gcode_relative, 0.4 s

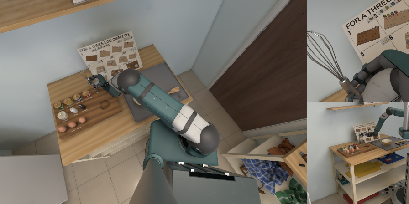R 415 678 1016, -13 95 -27, 99 13 0, 10, tips 15 33 124, 21 58 125, 4 58 125. Base. Camera -2 179 1727, 39 4 -92, 10 -100 0

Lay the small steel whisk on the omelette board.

G91 G1 X0.6 Y0.6 Z-3.5 A-1.3 B-0.2 C-0.1 S0.0
M100 (thumb) 1.1 0.0 0.6
M100 (middle) 0.7 -0.9 -1.5
